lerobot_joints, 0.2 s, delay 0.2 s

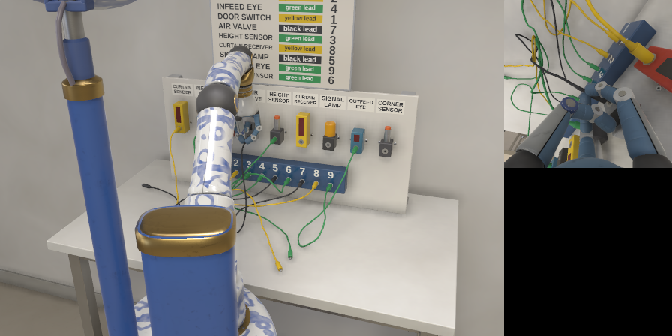R joints 1 44 -10 47 6 85 12, 658 -62 216, 6 -2 -100, 93 -35 7, 13, tips 0 28 100, 7 -1 142, -8 0 142. Torso joints 510. Base. Camera -794 -107 781, 91 2 -41, 1 -100 -2
{"j1.pos": 1.4, "j2.pos": 44.4, "j3.pos": -9.8, "j4.pos": 46.9, "j5.pos": 6.0, "j6.pos": 85.3, "j7.pos": 12.3, "grip.pos": 9, "thumb_x.pos": 0.0, "thumb_y.pos": 28.1, "thumb_z.pos": 99.5, "index_x.pos": 7.3, "index_y.pos": -0.5, "index_z.pos": 141.8, "middle_x.pos": -7.5, "middle_y.pos": -0.3, "middle_z.pos": 141.7, "t1.pos": 510.1, "forward.pos": 0.0, "left.pos": 0.0, "turn_left.pos": 0.0}

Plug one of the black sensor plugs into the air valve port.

{"j1.pos": -0.9, "j2.pos": 38.8, "j3.pos": -10.9, "j4.pos": 57.0, "j5.pos": 4.2, "j6.pos": 74.6, "j7.pos": 13.3, "grip.pos": 8, "thumb_x.pos": 0.0, "thumb_y.pos": 28.0, "thumb_z.pos": 99.6, "index_x.pos": -7.0, "index_y.pos": -0.6, "index_z.pos": 133.7, "middle_x.pos": 6.6, "middle_y.pos": -1.2, "middle_z.pos": 133.7, "t1.pos": 510.1, "forward.pos": 0.0, "left.pos": 0.0, "turn_left.pos": 0.0}
